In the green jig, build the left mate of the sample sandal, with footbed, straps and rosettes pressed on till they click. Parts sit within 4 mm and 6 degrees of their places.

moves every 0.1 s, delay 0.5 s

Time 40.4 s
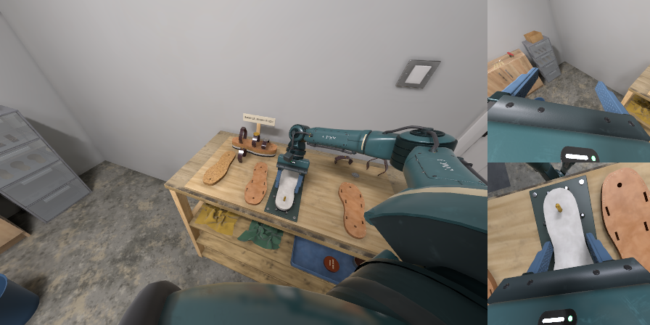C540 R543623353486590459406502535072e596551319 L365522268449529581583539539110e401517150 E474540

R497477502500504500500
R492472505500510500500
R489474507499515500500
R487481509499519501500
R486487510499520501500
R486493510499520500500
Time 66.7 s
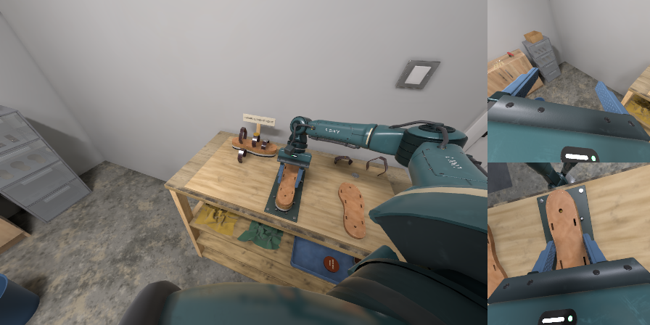C540 R543616353487590459406502535053e597548319 L365522268449529581583539539110e401517150 E474540

R500515500
R500516500
hold
hold
hold
R500511500
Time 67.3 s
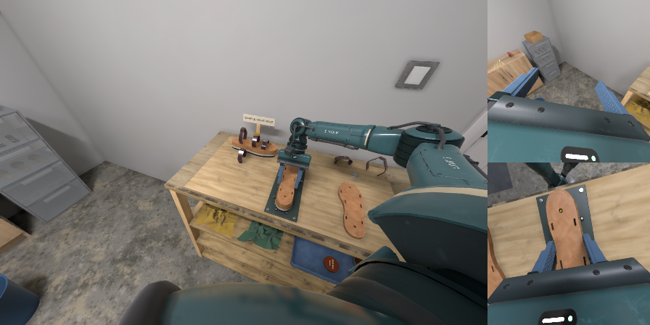C540 R543616353486590459406502535053e597548319 L365522268449529581583539539110e401517150 E474540

R500506500
R500501500
R500497500
hold
R500497500
hold
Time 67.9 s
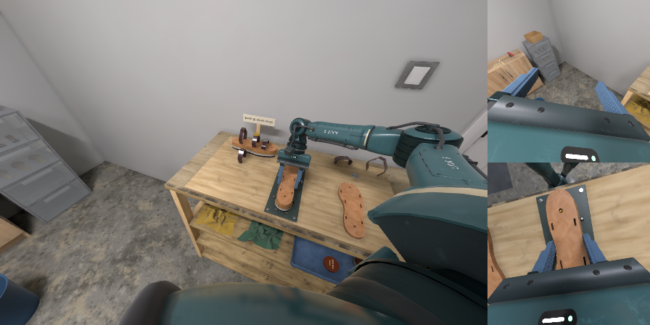C540 R543616353486590458406502535053e597548319 L365522268449529581583539539110e401517150 E474540

hold
R500501501
R500504501500500500519
R500504500
hold
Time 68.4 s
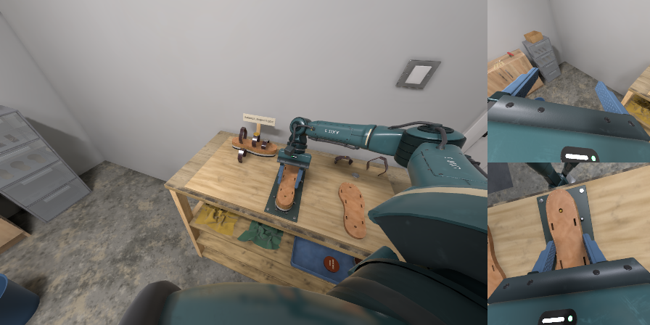C540 R543616352487590459406502534053e597548318 L365522268449529581583539539110e401517150 E474540

hold
hold
hold
R501489500500501500500
R503478502500503500516
R509472505499509500500
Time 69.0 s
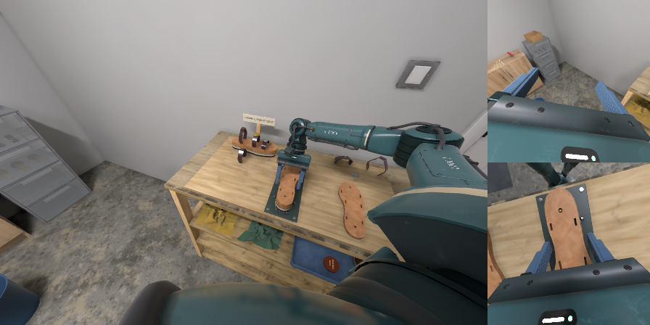C540 R543617353487590459406502534072e597549319 L365522268449529581583539539110e401517150 E474540

R514474508499515500500
R517481510499518501500
R518488511499519501500
R518495510499519501500
R518499510499519501500
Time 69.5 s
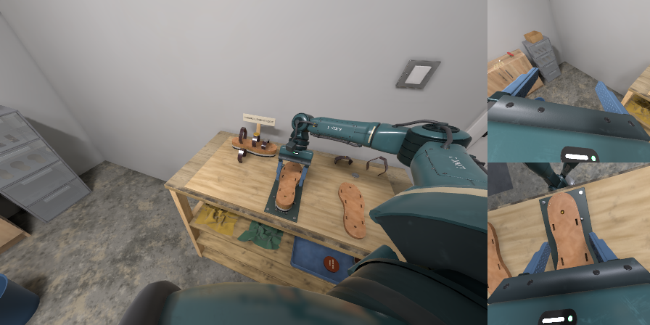C540 R545610354485590459408502540083e599546317 L365522268449529581583539539110e401517150 E474540

R519501511499519501500
R518502511499519501500
R518502511499519501500
R518503511500519501500
R519503511500519500500
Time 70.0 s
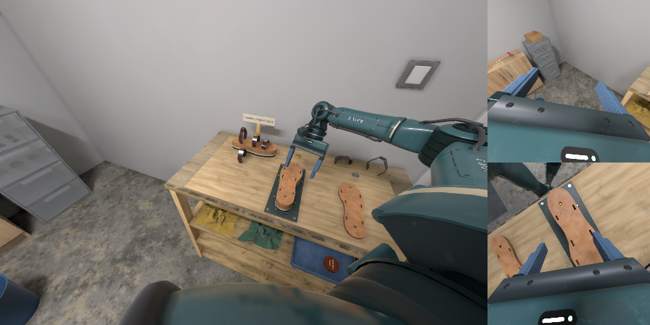C540 R553604358472589465425502566088e604544313 L365522268449529581583539539110e401517150 E474540

R518502510499519501500
R518502511499519501500
R518503511500519501500
R519503511500519501500
R519502511500519501500
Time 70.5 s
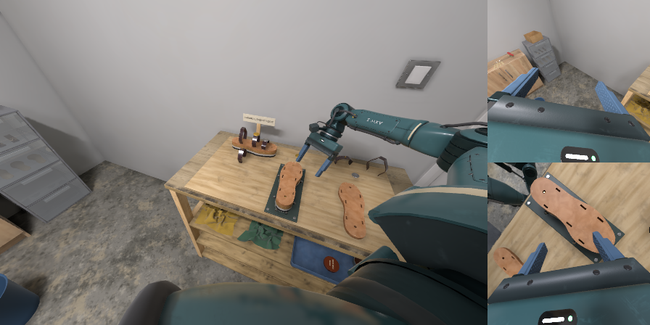C540 R563605364460588476452502588088e609544308 L365522268449529581583539539110e401517150 E474540

R518502510500519501500
R518502510500519501500
R518502510500519501500
R518503511500519501500
R519503511501519501500
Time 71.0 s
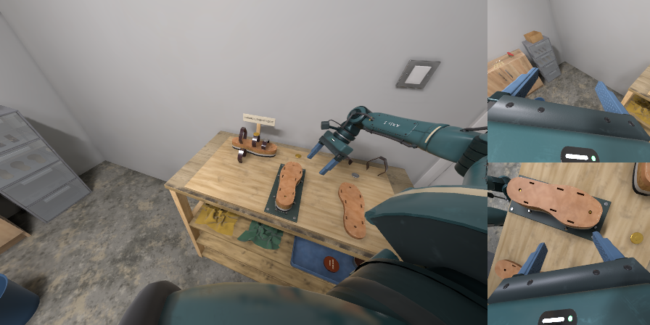C540 R572606370453588491486502599088e613543303 L365522268449529581583539539110e401517150 E474540

R518503511501519501500
R518502510500519501500
R518503510500519501500
R519503511501519501500
R519502511501519501500
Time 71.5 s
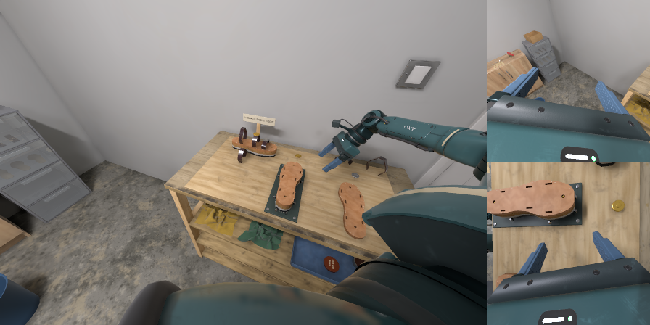C540 R583608376451587510524502597088e617542297 L365522268449529581583539539110e401517150 E474540

R518502510500519501500
R518503510500519500500
R518503511501519500500
R518502511501519501500
R519502510501519501500
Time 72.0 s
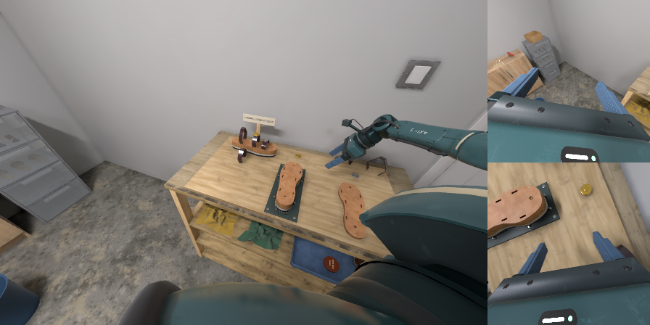C540 R592609382456586528556502583088e619541294 L365522268449529581583539539110e401517150 E474540

R518502510501519500500
R518503510501519500500
R518503511501519501500
R518503511501519501500
R517502511501519500500
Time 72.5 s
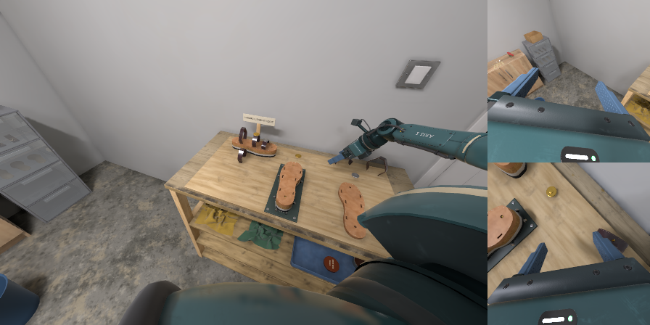C540 R602611387468585542581502558088e620540292 L365522268449529581583539539110e401517150 E474540

R518502510501519500500
R518502510501519500500
R517503510501518500500
R515502509501517500500
R512502507500513500500
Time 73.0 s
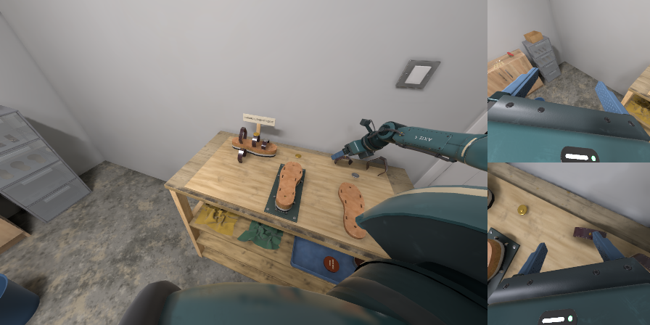C540 R611612393484584552596502526088e619541293 L365522268449529581583539539110e401517150 E474540

R508501504500509500500
R504501503
R501500501
hold
hold
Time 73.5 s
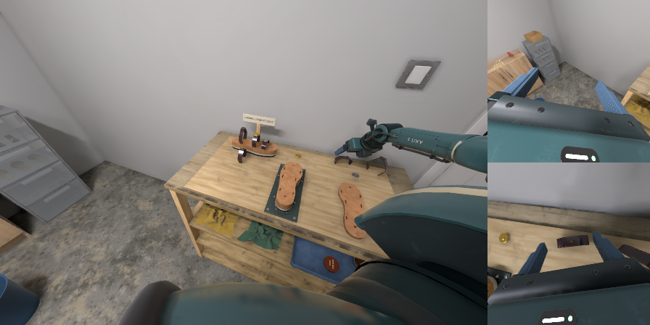C540 R620613398501583556600501496088e618542296 L365522268449529581583539539110e401517150 E474540

R498507501499500499500
R495515502498501498500
R496521502
R499521501499500500500
R501517500
R499512500
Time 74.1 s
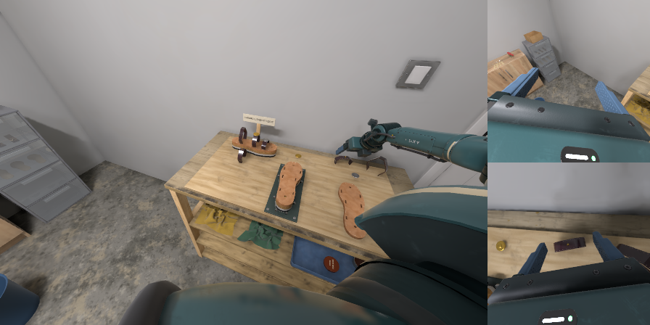C540 R621613399504583556600501492088e617543297 L365522268449529581583539539110e401517150 E474540

R500506500
hold
hold
hold
R500500500500500499460
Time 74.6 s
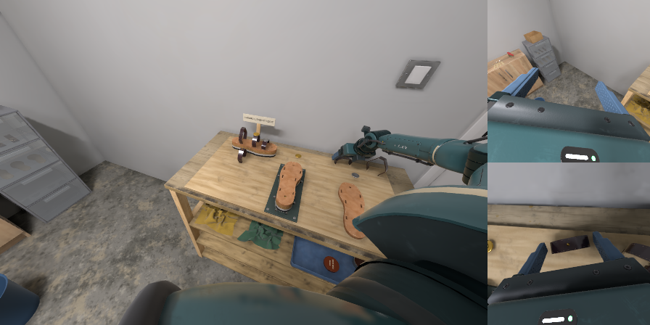C540 R620623399505584554600500492088e614546300 L365522268449529581583539539110e401517150 E474540

R500500500500500499460
R500500500500500500460
R500500500500500500460
R500500500500500500490
R499500500500500500490
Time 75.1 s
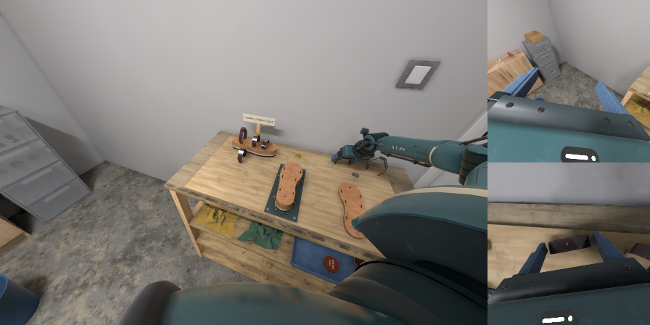C540 R620624399505584554600500492087e614546301 L365522268449529581583539539110e401517150 E474540

R500500500500500500490
R500500500
hold
hold
hold
hold
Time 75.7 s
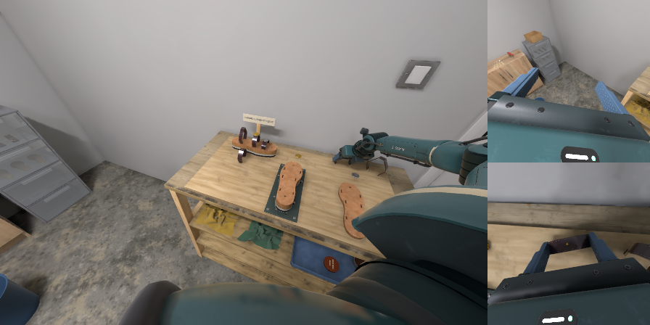C540 R619624399505584554600499492074e614546301 L365522268449529581583539539110e401517150 E474540

R498490499
R495481498500501500500
R485475494500502501500
R472475490500503501500
R461481486500505500500
R455490484499505500500
R452495483499506500500
R453496483499506500500
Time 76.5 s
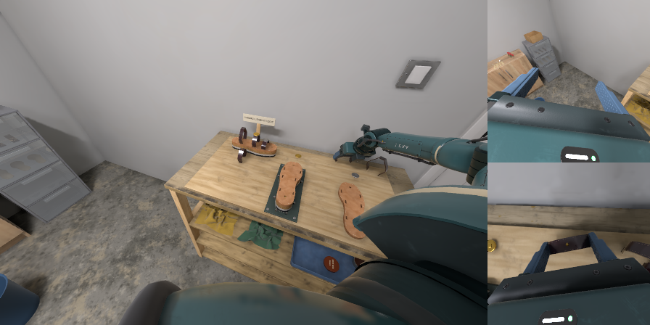C540 R617618398506584554600499490074e616544298 L365522268449529581583539539110e401517150 E474540

R452496483500506501500
R453495483500506501500
R452496483499506500500
R453496483499506500500
R452495483499505500500
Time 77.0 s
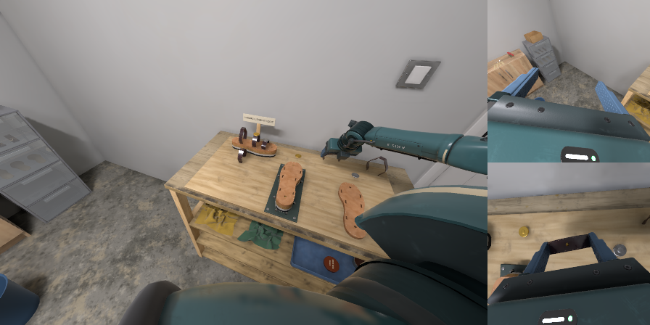C540 R594611390512584553598498480074e618542296 L365522268449529581583539539110e401517150 E474540

R453495483499505500500e484507521
R456497484499505500500
R460499486500505500500
R474506490
R487511496500502500500
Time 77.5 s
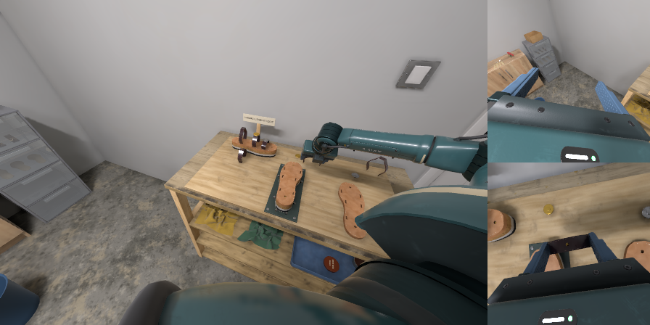C540 R569608381517584551595499470074e613545302 L365522268449529581583539539110e401517150 E474540

R496509499
hold
hold
hold
hold
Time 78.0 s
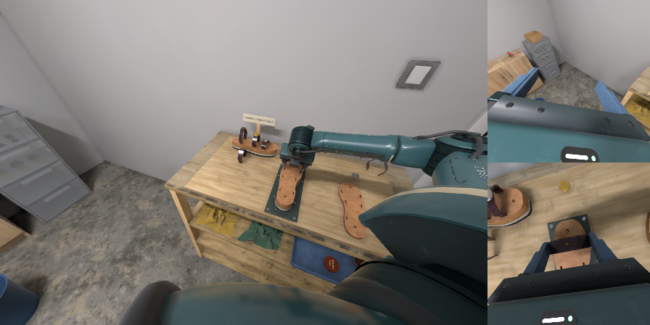C540 R552609375521584550593499463074e606549311 L365522268449529581583539539110e401517150 E474540

R501501500
R503503500501499499500
R503504500502499499500
R501505499
R500505499
R499505500
hold
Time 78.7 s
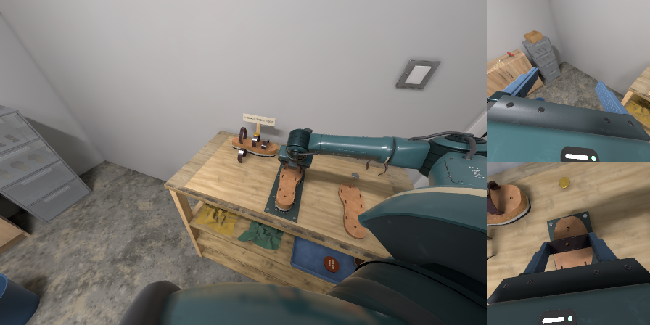C540 R552610375521584550593499463074e605549311 L365522268449529581583539539110e401517150 E474540

hold
hold
R500504500
R500509500
R500512500
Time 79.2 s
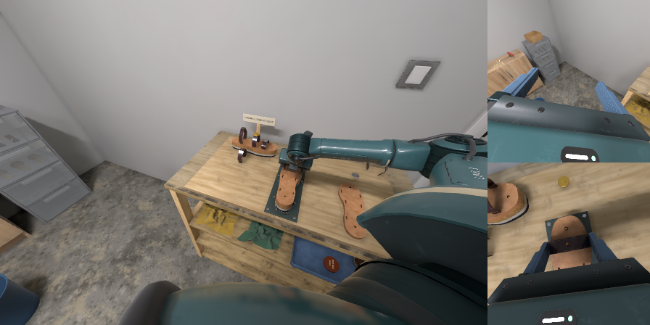C540 R552613374521583551593499464074e605550311 L365522268449529581583539539110e401517150 E474540

R501516500
hold
hold
hold
hold
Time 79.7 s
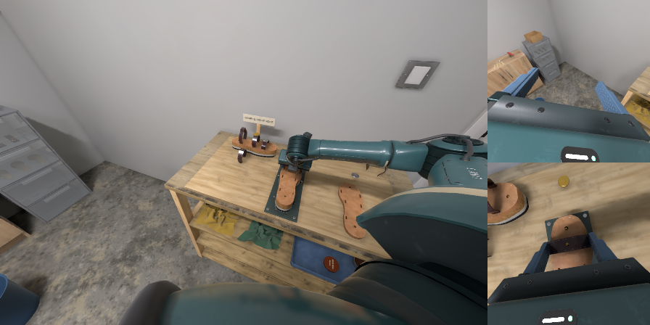C540 R552613375521582553593499464074e605551311 L365522268449529581583539539110e401517150 E474540

R500510500
R500505500
R500501500
R500497500
R500496500
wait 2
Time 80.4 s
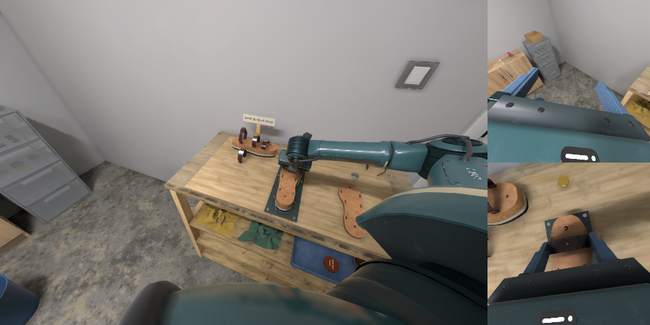C540 R552614375521582552593499464074e605551311 L365522268449529581583539539110e401517150 E474540

hold
R500502500
R500504500499500500513
hold
hold
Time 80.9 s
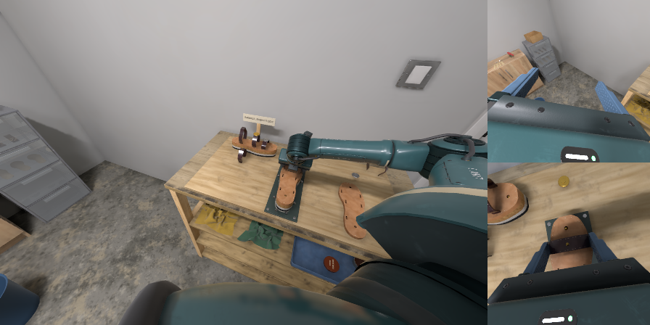C540 R552613375521583552593499464074e606550311 L365522268449529581583539539110e401517150 E474540

hold
hold
hold
R500490499
R499478500500500500496
R496468502500496500500
